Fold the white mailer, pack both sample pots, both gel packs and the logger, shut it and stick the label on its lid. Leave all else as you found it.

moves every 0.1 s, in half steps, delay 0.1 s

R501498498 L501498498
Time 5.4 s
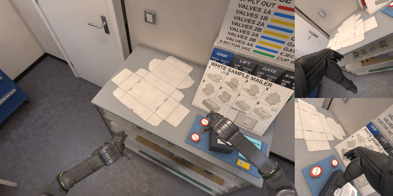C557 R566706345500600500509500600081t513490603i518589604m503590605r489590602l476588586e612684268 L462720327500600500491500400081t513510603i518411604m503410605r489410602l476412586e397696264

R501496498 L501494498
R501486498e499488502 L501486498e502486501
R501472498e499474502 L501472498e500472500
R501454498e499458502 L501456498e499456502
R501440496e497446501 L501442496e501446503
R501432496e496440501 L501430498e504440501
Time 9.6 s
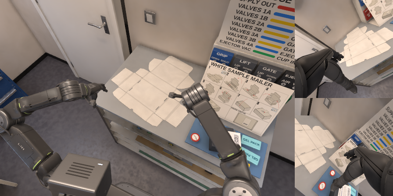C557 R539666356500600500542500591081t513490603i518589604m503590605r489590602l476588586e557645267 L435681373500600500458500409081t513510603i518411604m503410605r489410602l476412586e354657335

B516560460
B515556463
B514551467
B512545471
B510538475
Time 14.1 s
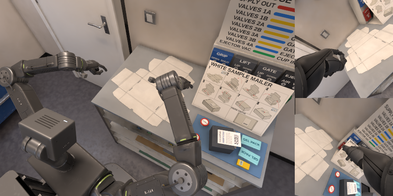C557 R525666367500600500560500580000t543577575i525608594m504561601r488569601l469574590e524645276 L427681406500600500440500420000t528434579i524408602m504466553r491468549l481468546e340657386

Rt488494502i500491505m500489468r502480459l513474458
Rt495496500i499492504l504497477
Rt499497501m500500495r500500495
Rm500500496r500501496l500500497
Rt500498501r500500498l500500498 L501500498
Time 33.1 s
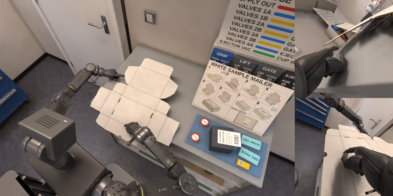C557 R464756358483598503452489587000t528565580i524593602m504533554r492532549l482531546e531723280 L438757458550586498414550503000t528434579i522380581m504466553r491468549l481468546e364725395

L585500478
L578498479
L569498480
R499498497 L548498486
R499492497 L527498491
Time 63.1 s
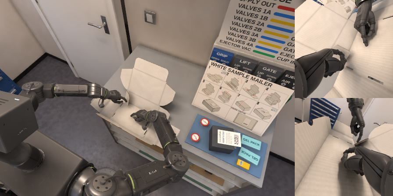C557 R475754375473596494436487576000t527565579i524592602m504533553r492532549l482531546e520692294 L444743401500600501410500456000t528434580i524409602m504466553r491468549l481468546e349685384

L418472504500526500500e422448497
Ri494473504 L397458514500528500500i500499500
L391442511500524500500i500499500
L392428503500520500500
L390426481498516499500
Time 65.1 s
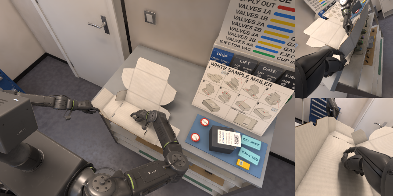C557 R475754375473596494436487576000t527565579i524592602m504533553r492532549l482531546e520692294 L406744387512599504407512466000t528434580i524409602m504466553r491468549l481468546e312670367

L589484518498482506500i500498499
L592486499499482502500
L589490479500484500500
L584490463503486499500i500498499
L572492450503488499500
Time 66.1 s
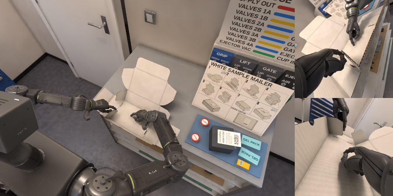C557 R475754375473596494436487576000t527565579i524593602m504533553r492532549l482531546e520692294 L428739386508600505411509456000t528434580i524407602m504466553r491468549l481468546e331683377

L414438560503514492500
L412434555503512491500i500501500
L434450540
L462470522
hold
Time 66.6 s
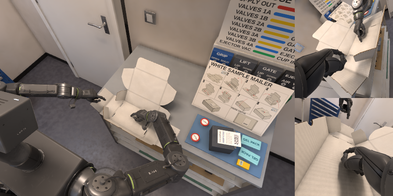C557 R475754375473596494436487576000t527565579i524592602m504533553r492532549l482531546e520692294 L413729397513599506408514464000t528434580i524408602m504466553r491468549l481468546e317668372

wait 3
Ri494473504
hold
L503500499
L503502497
hold
hold
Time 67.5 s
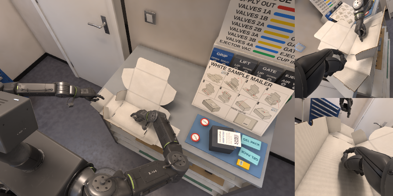C557 R475754375473596494436487576000t527565579i524592602m504533553r492532549l482531546e520692294 L412728397513599506408514464000t528434580i524408602m504466553r491468549l481468546e315667371

L503500499
Ri495473503
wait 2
L488510481503486497500
Ri495473504 L476522461507472494500
L465532445508460490500
L463532439510456489500
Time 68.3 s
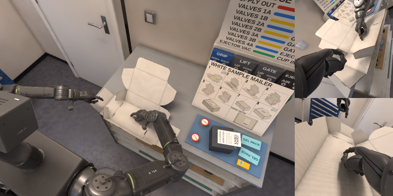C557 R475754375473596494436486576000t527565579i524592602m504533553r492532549l482531546e520692294 L410730394514599508411516457000t528434580i524408602m504466553r491468549l481468546e313667369

L463532438511454487500
L465532438511454487500
L467534439512454485500
L468536442512454485500e497536484
L476544444514454486500
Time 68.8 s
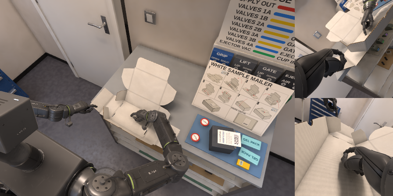C557 R475754375473596494436487576000t527565579i524592602m504533553r492532549l482531546e520692294 L402737383517596520430526433000t528434580i524408602m504466553r491468549l481468546e309671363

L482552451516456487500
L497566456518456485500
Ri495472505 L510580466520458486500
L527592474523460485500e560638454
Ri495473505 L540596485524464487500e565642434
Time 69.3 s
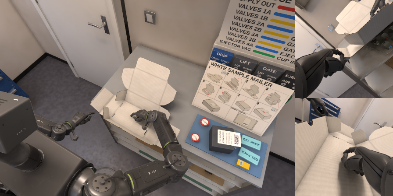C557 R475754375473596494436487576000t527565579i524592602m504533553r492532549l482531546e520692294 L400749375519591536456540420000t528434580i524408602m504466553r491468549l481468546e313686360

L549586501521470490500e563626427
L554568520515478495500e560602430
Ri495474504 L558546538e550576444
L557526548e544556456
L546498549e527536467
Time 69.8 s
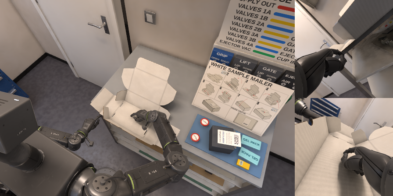C557 R475754375473596494436487576000t527565579i524592602m504533553r492532549l482531546e520692294 L409764378517586549473552419000t528434580i524408602m504466553r491468549l481468546e325709347

L532472541e509516480
L514454533497512501500e484486503
Ri496474504 L503446522492524504500i501497499
L498444518489536507500
L497444514486542508500i501496499
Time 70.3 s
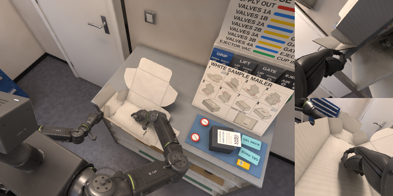C557 R475754375473596494436486576000t527565579i522592602m504533553r492532549l482531546e520692294 L414758384518587546467549420000t528434580i524411603m504466553r491468549l481468546e326712344

L500446511486546508500i501494498
L505448510486548510500i501495498
Ri498474503 L507450509486548510500
L512454507485548512500i500495498
Ri499474503 L516458504485548512500
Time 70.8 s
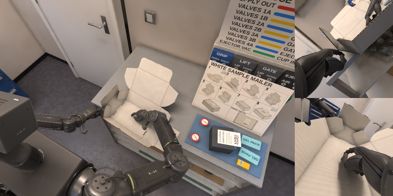C557 R475754376473596494437486576000t527565579i522592602m504533553r492532549l481531546e520692294 L414749386525592531441540430000t528434580i524407602m504466553r491468549l481468546e317698354

L519462501487546512500
L523464500489546513500i501499499
Ri498473504 L525468501489546513500
Ri498473504 L530472500491546514500i502499499
L527478501491542512500i502499499
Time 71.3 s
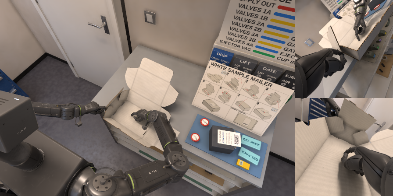C557 R475754376473596494437486576000t527565579i523592602m504533553r492532549l482531546e520692294 L418743386523596516418528449000t528434580i523407602m504466553r491468549l481468546e316686363

Ri499473504 L515490499496520505500
L496502499501494496500
L482510496506472489500i503497499
L473516499507464488500e481524465
Ri498473505 L460524511506470489500e475508470
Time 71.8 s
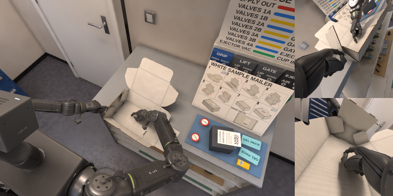C557 R475754376473596494437486576000t527565579i524592602m504533553r492532549l481531546e520692294 L419742386523596514416527453000t528434580i524407601m504466553r491468549l481468546e317684366

L445530529505484493500
Ri498474505 L428522546503498497500i501500500
L421504554501506498500
L425472549496504492500i499501501
L438444537494498483500
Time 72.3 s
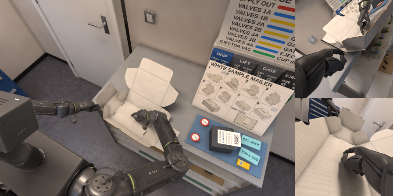C557 R475754376473596494437486576000t527565579i524592602m504533553r492532549l482531546e520692294 L407745393526595518421532447000t528434580i526406601m504466553r491468549l481468546e311680361

L462422512491490473500i498501501
Ri498475504 L484416492488486470500i499501500
L499434485490488475500
hold
L505484493
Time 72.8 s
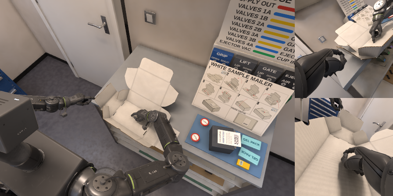C557 R475754376473596494437486576000t527565579i524592602m504533553r492532549l482531546e520692294 L401732395540591514430540440000t528434580i524408602m504466553r491468549l481468546e304666358

hold
hold
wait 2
Lt500506507i499500501m500501504r500500501
Lt497523519i497501501m500500520r500504509l501502504
Ri498476503 Lt492552526i495503502m499478544r499494536l501502522
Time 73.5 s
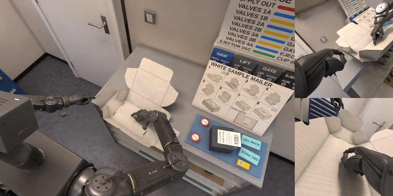C557 R475754376473596494437486576000t527565579i524592602m504533553r492532549l482531546e520692294 L401731394542590514432541440000t528435581i524408602m504466554r491468550l481468546e304665358

Lt489561518i495503502m499450546r498465551l498483541
Lt488552504m499452528r495441539l494449536
Lt492531497m500469507r498453516l495445516
Ri498475504 Lm500484499r502476500l498465499
Lr502489498l500485495
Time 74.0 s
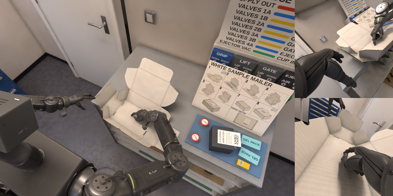C557 R475754376473596494437487576000t527565579i524592602m504533553r492532549l482531546e520692294 L401731394542590514432541440078t514505605i518411604m503419606r488421604l477427591e304665358

L501498498499500497500l500494497
L503502499494500487500
L504506499486500476500
L508510496480500467500
Ri498474504 L508512495477500464500
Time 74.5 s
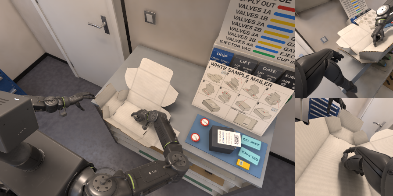C557 R475754376473596494437487576000t527565579i524592602m504533553r492532549l482531546e520692294 L402731394547588511434543438081t513510603i518411604m503410605r490410602l477412586e304666357

L516514487478500466500
L525512479483498470500
L539506469491494478500
L552500462498492482500
Ri498474505 L564498458503488486500
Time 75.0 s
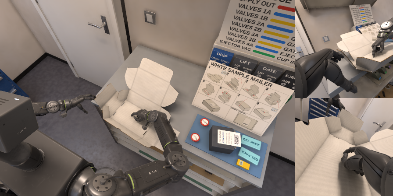C557 R475754376473596494437487576000t527565579i524592602m504533553r492532549l482531546e520692294 L407732391565576501444548432081t513510603i518411604m503410605r490410602l476412586e303680349

L568500454504486489500
L570502453506484489500
Ri497475504 L570502453508484490500
L571502456505486491500
L571502462501486492500
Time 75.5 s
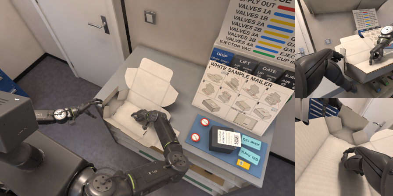C557 R475754376473596494437487576000t527565579i524592602m504533553r492532549l482531546e520692294 L420732383571570510456555429081t513510603i518410604m503410605r490410602l476412586e309691350

Ri498475504 L570504483496490494500
L569504508492494499500
L568502529488498504500
L562500540484502509500
L548506537481504512500
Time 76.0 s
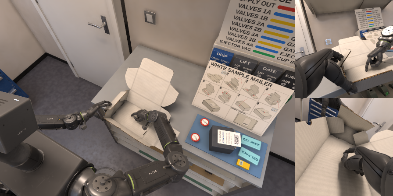C557 R475754376473596494437486576000t527565579i524592602m504533553r492532549l482531546e520692294 L433733381572568513463555425081t513511603i518410604m503410605r490410602l476412586e320703350

L533512531479504511500i500502501
Ri498476504 L518520520484502509500t500498501
L511524510m500501501
L505522504494500504500t500496501i499501500m499503501
L503516503r499501500
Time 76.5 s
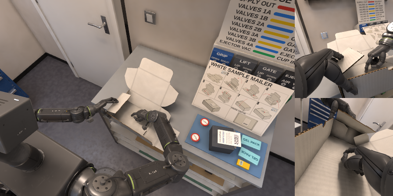C557 R475754376473596494437487576000t527565579i524592602m504533553r492532549l482531546e520692294 L440735386569573504458544421081t513513602i518411604m505407604r491409602l476412586e326702359

Lt499496501m497506502r498502501
Lm497507502r497503501
Ri499476504 Li499502501m496508503
Lt499495501r497504502
Ri500476504 Lm496509502r497504502
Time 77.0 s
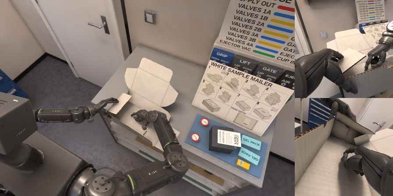C557 R475754375473596494437487576000t527565579i523592602m504533553r492532549l482531546e520692294 L440735386568573504458544421081t513512603i518410604m506406604r491408601l476412586e326702359

R498518493 Lt499494501m495510502r497504502e503496510
Re499504508 Lt499494501i499501500m495511502r497505502e502498513
Re504508506 Lt499494501e500504517
Re507514505 L501510503t499496501m495511502e499510519
Re509518503 Lt499498500m495512502r497505501e497516520
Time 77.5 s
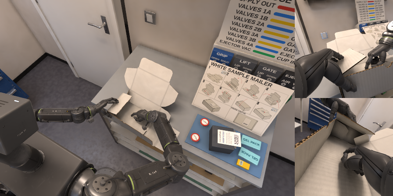C557 R475754375473596494437487577000t527565579i524592602m504533553r492532549l482531546e520692294 L440735386569573505458545421081t513508603i517413605m505408605r490409602l476412586e326703360

Re511522504 Li500498499m495512502e496520522
Re513524505 Lm495512502e496524522
Re513526505 Lt500498500i500497499m495513502e498526523
Re511528504 Li500496499e498526523
Re509526503 L501514503e499524521
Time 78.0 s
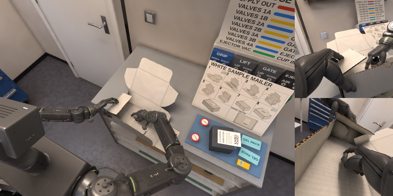C557 R475754376473596495437487577000t527565579i524592602m504533553r492532549l482531546e523696293 L440735386568573505458545421081t513508603i517413605m504408605r489410602l476412586e326707363

Re509524505 Lm495514502e499522519
R498520493e506520507 Li501500500m496514502e499520515
Re504514508
Lm496515502
Lr499505502
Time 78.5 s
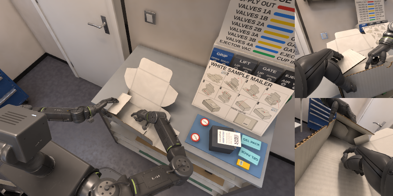C557 R475754375473596495437487576000t527565579i525592602m504533553r492532549l482531546e525701293 L440735386569573505458545421081t513508603i518410604m503408605r489410602l476412586e325711366

hold
Lm496516501
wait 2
Lm496516502r499504501
Ri498477504
Lm496517502
hold
Lt500498501
Lr499504501
Lm496518502
L500516500
hold
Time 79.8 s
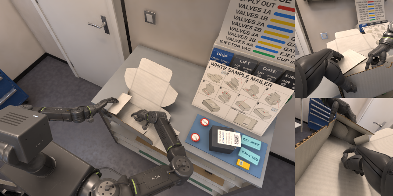C557 R475754376473596494437487576000t527565579i525592602m504533553r492532549l482531546e525701293 L440735386569573505458545421081t513509603i518411604m503409605r489411602l476412586e325712367

Lm497518502r500503501
Lt500497500
Ri498478503
Lm496519502
Lr499503502
Lm496520502
Ri498478504 Lr498503501
hold
Ri498478505
Lm496521501
Ri497477505
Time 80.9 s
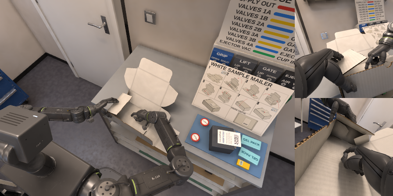C557 R475754375473596494437487576000t527565579i524592601m504533553r492532549l482531546e525701293 L440735386569573505458545421081t513508603i518411604m504409605r490410602l476412586e325712367

hold
hold
Ri498476505
Lm496522501
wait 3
R498514493 Lt499498501
R498484493
R501448492i498477504 Lm496523501
R516424487495510496500i498478503 Lr498502501
R535412481497522501500i499494500
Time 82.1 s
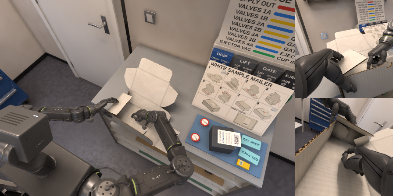C557 R475752375474596493436489576000t527565579i523578606m504533553r492532549l482531546e526700293 L440735387569573505458545421081t513509603i518411604m504410605r490410602l476412586e325712367

R552420474500534506500i501511499
R562430470502540511500i501515498
R569440468502544511500i501513498
R571446469503544514500i501509498
R576450472503544516500i501507497 Lr498502500
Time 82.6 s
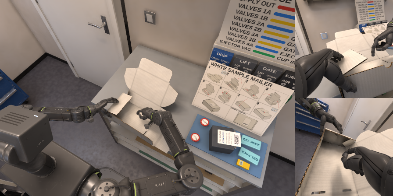C557 R485737370470595499454486588000t527565579i523585604m504533553r492532549l482531546e532692281 L440735387569573505458545421081t513509603i518411604m503410605r489410602l476412586e325712367

R580458478504544518500e514470426
R589466490504542523500i500503499
R597478503505538527500
R605490515505536532500 Lt500497500
R608500525507532534500 Lm496523500r499501501
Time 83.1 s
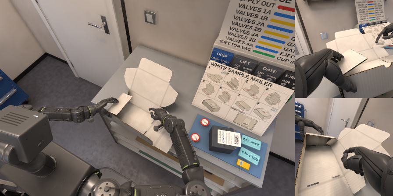C557 R501728367458590512484480597000t527565579i524593602m504533553r492532549l481531546e535687267 L440735386569573505458545421081t513509603i518411604m503410605r489411602l476412586e325712367

R612506532508532535500
R612510537508530537500
R614512537508530537500
R611516541508528537500 Lm497524501
R599528545509526533500
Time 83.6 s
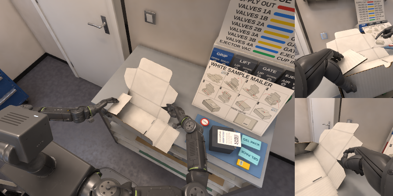C557 R522728373442577526510475596000t527565579i524593602m504533553r492532549l482531546e534693268 L440735386569573505458545421081t513509603i518411604m503410605r489410602l476412586e325712367

R580540550507522526500
R536542554505516517500
R493536555e481524553 Lr499501500
R458520551501504503500e490510534
R441500540
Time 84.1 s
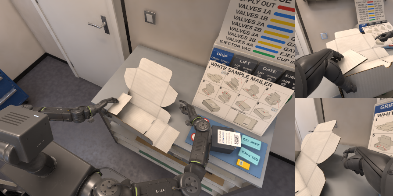C557 R535734383433565537527474593000t527565579i524593602m504533553r492532549l482531546e529701279 L440735386568573505458545421081t513509603i518411604m503410605r489410602l476412586e325712367

R443472515
R452446491
R462430471 Lr499500501
R462428458 Lm497524501
R461430450 Lr498501501
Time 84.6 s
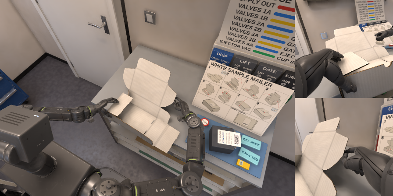C557 R526729386434565538528474592000t527565579i524593602m504533553r492532549l481531546e531698277 L440735387568573505458545421081t513509603i518410604m502412605r490410602l476412586e325712367

R460436445t501501500
R460448445 Lm498522501
R462460448 L500514500494498504500
R465468451 L503514499500496513500
R467476456 L503514497504492525500m498521500
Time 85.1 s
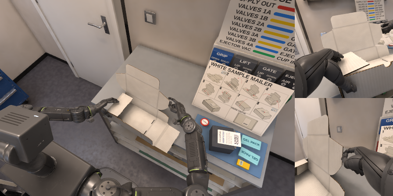C557 R519717376434565538528474592000t527566579i524593602m504533553r492532549l482531546e534690264 L440735387568573505458545421081t513509603i518410604m502412606r490409602l476412586e325712367

R477484470 L506514496507488532500
R485492482t500499500 L507516494510486538500m498520500
L507516492509486539500
R496498499 L507516492511486540500m499520501
Rt501499501 L507516492510486542500m499520501r499502500e568518525
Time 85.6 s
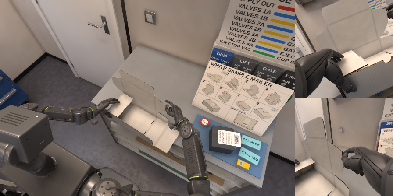C557 R514714369434565538528474592000t527566579i524593602m504533553r492532549l481531546e535687258 L441735386553583516455543422081t513509603i518410604m502411605r489410602l476412586e332714370

L507518492509486539500m499520501r500502500e568516523
L505516493504490529500
L501516496
Rt500499502 L499516497497498509500m501521502
Lt502499501r501500500
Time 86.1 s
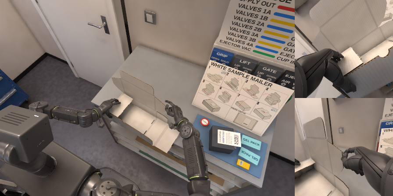C557 R514714369434564538527474593000t528566579i524593602m504533553r492532549l482531546e535687258 L442736385533590527453541422081t512508603i518410604m501410605r488411602l476412586e342716374

hold
Lm502522502
Rt501499501 Lt501498500r501500500
Lm502523502
Lm502523502r500499500
hold
Lt500498501m503523502
L500514500m503524502
hold
Lt500498500
Lt500499500
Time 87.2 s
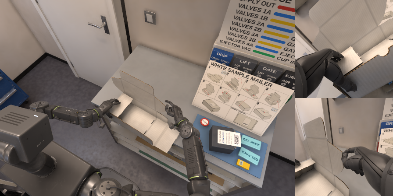C557 R514714369434564538527474592000t527566579i524593602m504533553r492532549l482531546e535687258 L441736386532591528453541422081t514508603i518410604m502410605r489409602l476412586e343716374

Lm503524502
hold
Lm503524502
Lt499498501
hold
Lt499498500
hold
Lm503524502
hold
hold
hold
hold
Lm503525501
hold
Lt499498500
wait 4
R520508516t501499500 Lt498498500
R545516527e500512534
R572520520
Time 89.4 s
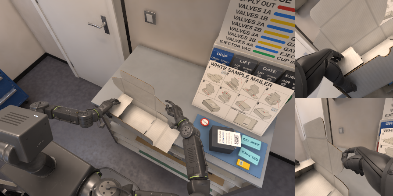C557 R516714370433564538527474593000t528565579i524593602m504533553r492532549l482531546e535687258 L441736386532590528453541422081t513508603i518410604m504410605r489409602l476412586e343716374

R584518497499498497500
R569510461498492489500t499501500
R539502435495486479500
R499494421494478470500
R468492418492474465500
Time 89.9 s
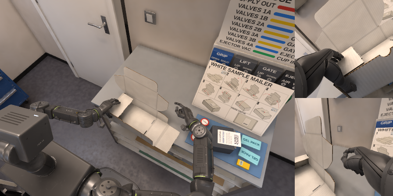C557 R528717366436569534521474594000t527565579i524593602m504533553r492532549l482531546e535688259 L441736386532590528453541422081t513508603i518410604m504410605r489409602l476412586e343716374

R449490424490472462500
R439492433491470461500
R431496449491470461500
R426502469491472461500
R420508496489472460500
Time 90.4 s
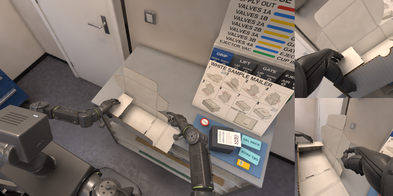C557 R518716352452585519497477597000t527566579i524593602m504533553r492532549l482531546e534681249 L441736386532590528453541422081t513508603i518410604m504410605r489409602l476412586e343716374

R415512524490474458500
R407518551490474458500e511516587
R402524571492476457500e508520612
R398526582492476457500e502518635 Lm501525501
R399532584494476457500
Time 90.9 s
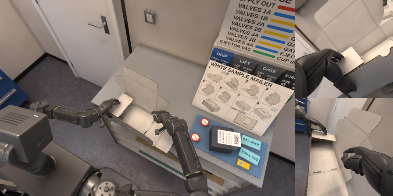C557 R502720359475597506474488596000t527566579i524593602m504533553r492532549l482531546e535683259 L441736386532590528453541422081t513508603i518410604m504410605r489409602l476412586e343716374

R408546577495478462500
R420562567495482466500
R445582546498488476500
R466596528499492485500
R485604512
